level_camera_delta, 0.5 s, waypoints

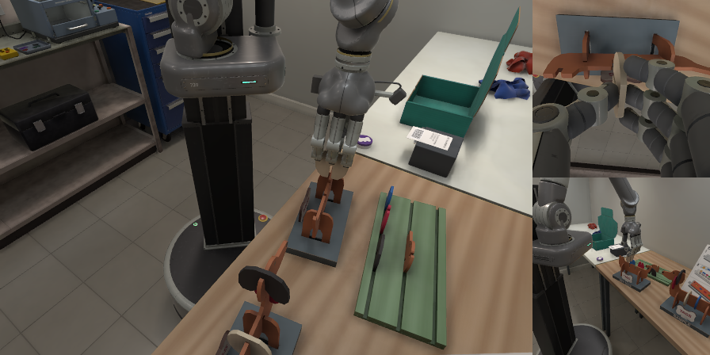R 144 399 534, -4 99 -10, -35 -10 -93, 0, tips 0 -13 175, 30 11 178, 0 10 178, -30 9 178. Base. Camera 1465, 0 66 75, 100 -1 0

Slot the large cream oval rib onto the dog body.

R502514500497497501500t500530482i500485493m500484492r500482492 B500500500
